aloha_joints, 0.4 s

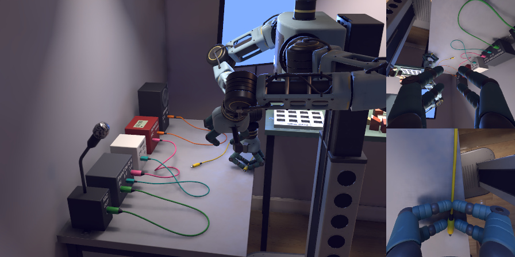R joints 65 19 -124 120 46 -71 -50, 196 -44 -8, 0 -1 -100, -97 22 0, 0, tips 19 -5 109, 19 9 109, -19 13 109, -19 -13 109. L joints 83 128 -87 136 132 -71 -166, 270 315 294, 17 -65 -74, 97 25 0, 25, tips 19 21 131, 19 -20 131, -19 -20 131, -19 21 131. Torso joints 753. Base. Camera 240 1222 717, 11 -91 -41, -99 -11 -2
[1.452, 2.227, -1.511, 2.367, 2.304, -1.246, -2.892, 0.22, 0.019, 0.021, 0.131, 0.019, -0.020, 0.131, -0.019, -0.020, 0.131, -0.019, 0.021, 0.131, 1.136, 0.324, -2.172, 2.098, 0.796, -1.233, -0.866, 0.00, 0.019, -0.005, 0.109, 0.019, 0.009, 0.109, -0.019, 0.013, 0.109, -0.019, -0.013, 0.109, 0.753, 0.000, 0.000, 0.000]

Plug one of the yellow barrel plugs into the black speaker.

[1.452, 2.225, -1.509, 2.366, 2.305, -1.247, -2.891, 0.23, 0.019, 0.021, 0.131, 0.019, -0.020, 0.131, -0.019, -0.020, 0.131, -0.019, 0.022, 0.131, 1.133, 0.324, -2.175, 2.095, 0.790, -1.229, -0.865, 0.00, 0.019, 0.001, 0.104, 0.019, -0.001, 0.101, -0.019, 0.002, 0.102, -0.019, -0.001, 0.102, 0.753, 0.000, 0.000, 0.000]
